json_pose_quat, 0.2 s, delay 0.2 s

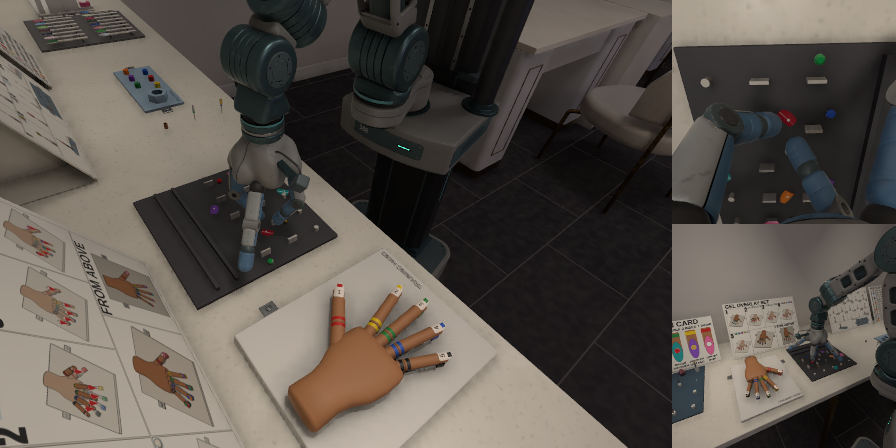R 533 29 53, 0 0 -100, 50 -87 0, 13, tips 0 -16 158, 124 0 139, 0 15 157, -124 0 138. Base. Camera 860 379 510, -60 -38 -70, -61 79 9
{"arm": {"position": [0.533, 0.029, 0.053], "rotation": [0.000, -0.967, -0.256, 0.001], "gripper": 0.013, "thumb": [0.000, -0.016, 0.158], "index": [0.124, 0.000, 0.139], "middle": [0.000, 0.015, 0.157], "ring": [-0.124, 0.000, 0.138]}, "base": [0.000, 0.000, 0.000]}

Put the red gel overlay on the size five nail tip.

{"arm": {"position": [0.533, 0.028, 0.028], "rotation": [0.000, -0.966, -0.259, 0.000], "thumb": [0.000, -0.016, 0.157], "index": [0.124, 0.000, 0.138]}}
